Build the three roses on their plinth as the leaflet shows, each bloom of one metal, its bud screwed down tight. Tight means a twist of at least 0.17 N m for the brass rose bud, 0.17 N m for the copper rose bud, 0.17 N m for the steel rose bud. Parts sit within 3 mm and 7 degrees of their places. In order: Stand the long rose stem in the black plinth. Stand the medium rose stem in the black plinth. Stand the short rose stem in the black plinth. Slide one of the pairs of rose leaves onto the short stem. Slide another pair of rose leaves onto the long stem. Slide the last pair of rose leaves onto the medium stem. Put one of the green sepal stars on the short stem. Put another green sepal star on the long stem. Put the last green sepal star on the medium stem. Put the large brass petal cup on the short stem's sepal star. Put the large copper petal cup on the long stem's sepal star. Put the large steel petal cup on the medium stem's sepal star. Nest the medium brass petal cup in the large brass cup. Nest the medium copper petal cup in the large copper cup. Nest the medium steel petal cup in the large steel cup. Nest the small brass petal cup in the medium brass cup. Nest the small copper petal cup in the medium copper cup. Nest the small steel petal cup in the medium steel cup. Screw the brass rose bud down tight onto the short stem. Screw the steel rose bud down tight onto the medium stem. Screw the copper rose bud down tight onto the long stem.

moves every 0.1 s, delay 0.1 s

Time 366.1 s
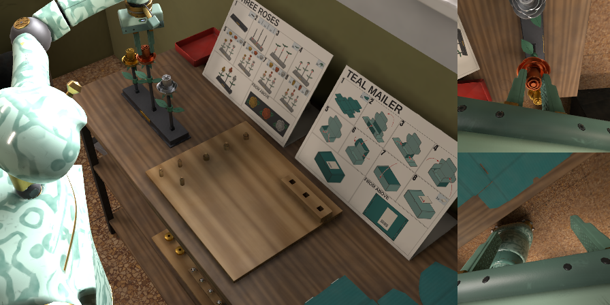C546 R552725330501600500526500403110e499684280 L443721558499600501402499480023e384681520

L499499500500556501500
L499499500499556501500
L499499500500556501500
L499499499500556501500
L499499500500552501500
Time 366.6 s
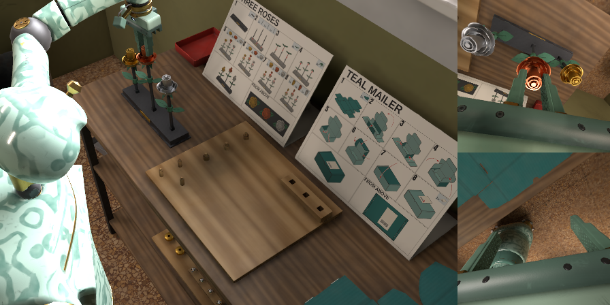C546 R552725330501600500526500403110e499684280 L443721558499600501434499575023e384681520

L500499500500533500500
L500499500500512500500
hold
hold
L499499500500492500512
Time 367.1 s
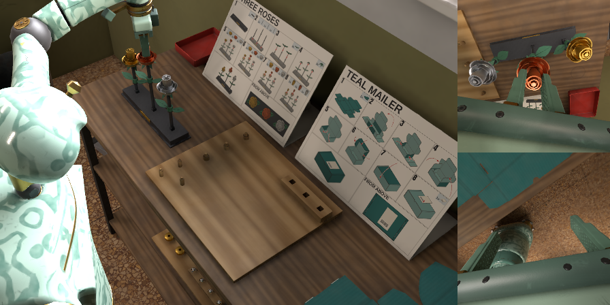C546 R552725330501600500526500403110e499684280 L443721558499600500478499598023e384681520

L499499500500482500500
L499499499501466500500
L500500499501452500500
L500500500500445500500
L500500500500444499500
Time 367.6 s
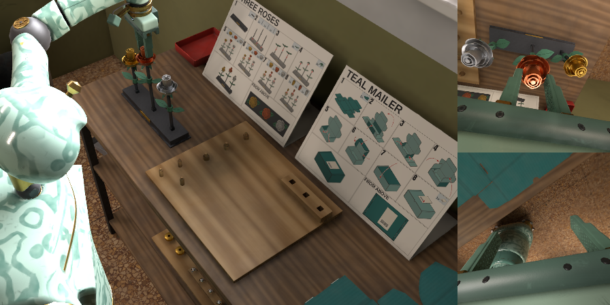C546 R552725330501600500526500403110e499684280 L443720558499600501436499577035e384680520

L499500500500444499500
L499499500500444500500
L499499500500444500500
L500500499501445500500
L500500499501444500500
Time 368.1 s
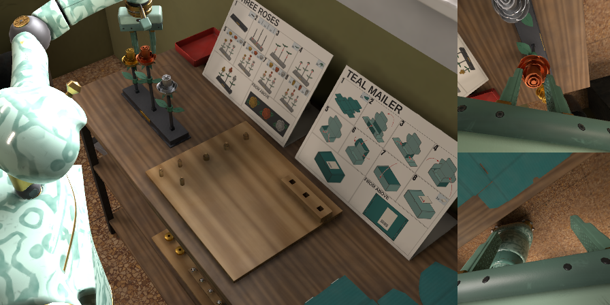C546 R552725330501600500526500403110e499684280 L443720558499600500402499482035e384679520

L499499500500444500500e501502501
L499499500500445499500
L500500500500449499500
L499500500500468500500
L500499500500488500500
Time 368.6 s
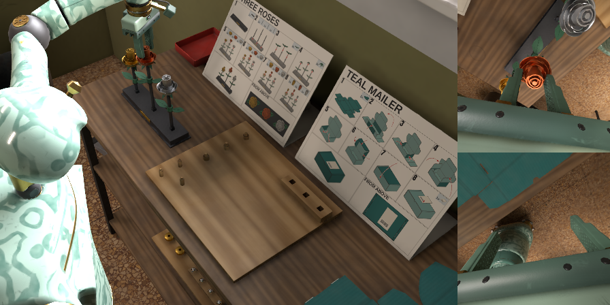C546 R552725330501600500526500403110e499684280 L443721558499600501463500407035e383679520

hold
hold
L499500499500508500465
L500500499500518500500
L500499499500533500500
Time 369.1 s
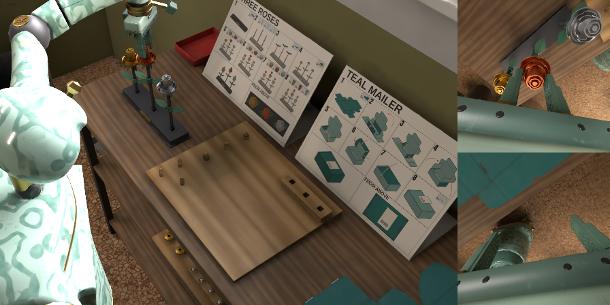C546 R552725330501600500526500403110e499684280 L443720558499600500470500405023e383679520

L500499499500546501500
L500499499500552501500
L500499499499553500500
L499499499499554501500
L499499499500554501500
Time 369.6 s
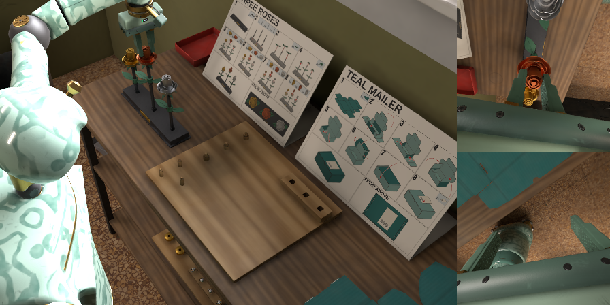C546 R552725330501600500526500403110e499684280 L443720558499600501410500457023e384679520

L499499499500554501500
L499499500500551501500
L500499500500533500500
L500499500500512500500
hold
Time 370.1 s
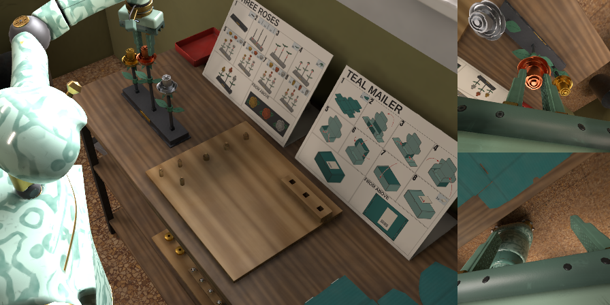C546 R552725330501600500526500403110e499684280 L443720558499600501409499540024e383679520

hold
L499499499500508500500
L499499499500518500500
L499499500500528500500
L500499500500533501500
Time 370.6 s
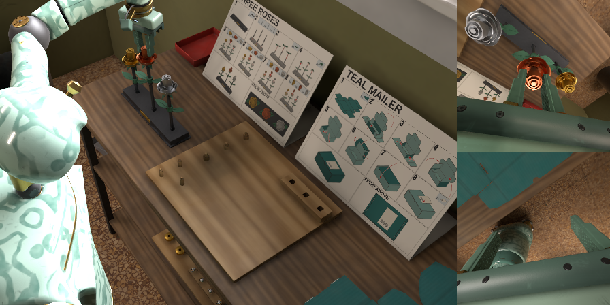C546 R552725330501600500526500403110e499684280 L443720558499600501415499553024e383679520

L500499500500523501500
L500500499500509500500
hold
hold
L500500500499501500537
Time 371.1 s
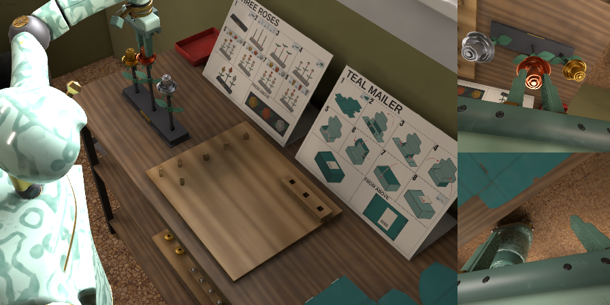C546 R552725330501600500526500403110e499684280 L443720558499600501435498576023e383679520

hold
L499500500500500500500
L499499500
L499497500
L500488500
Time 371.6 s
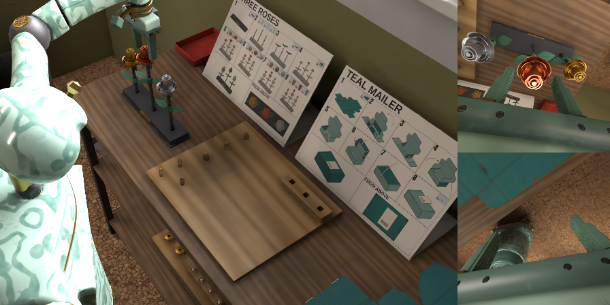C546 R552725330501600500526500403110e499684280 L443720558499600501436499576060e384680520

L500477501
L499470509
L498470519
L497478529
L497486535500500500500
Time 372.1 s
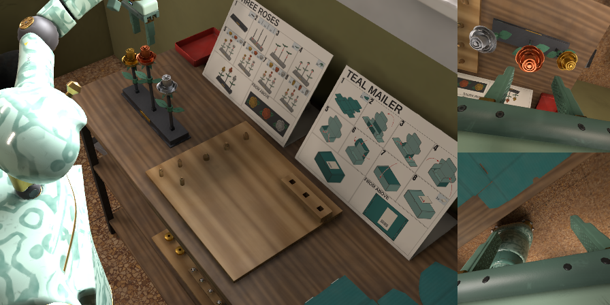C546 R551725330501600500526500403110e499684280 L443709562499600501436499576060e390681521

L497489535500500500500
L497490532
L496492525501500500500
L498498513
hold
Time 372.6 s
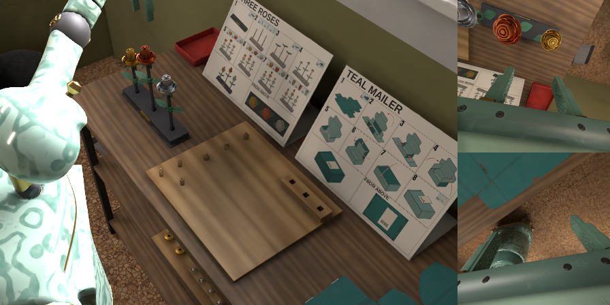C546 R552725330501600500526500403110e499684280 L441703579500600499436501576060e408678522

hold
hold
L499499500
hold
hold
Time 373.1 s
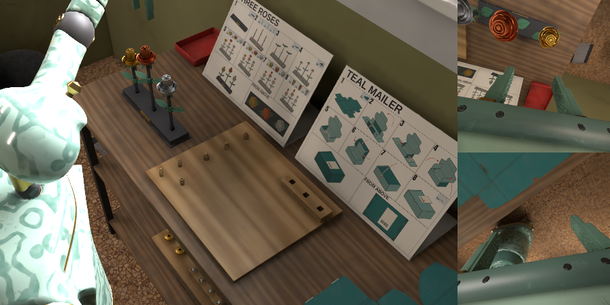C546 R552725330501600500526500403110e499684280 L441703580500600500436500577060e410678522

hold
hold
hold
hold
hold
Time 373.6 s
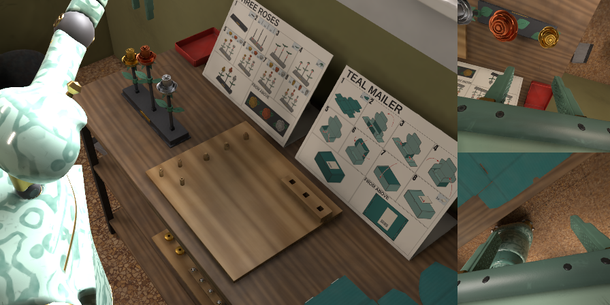C546 R552725330501600500526500403110e499684280 L441703580500600500436500576060e409678522

done
